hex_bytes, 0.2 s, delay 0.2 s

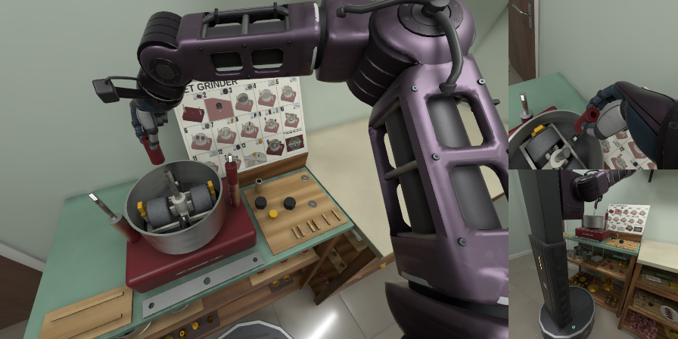R -209 241 310, -18 97 -16, -67 0 74, 20, tips 13 23 104, 20 55 105, 5 56 105, -9 36 47, -19 35 43. Base. Head -8 46. Camera 1394, 0 72 69, 100 0 0

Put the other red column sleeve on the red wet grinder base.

A128148268367F5750F09800800800800800800800800800800800800800800800800800800800800
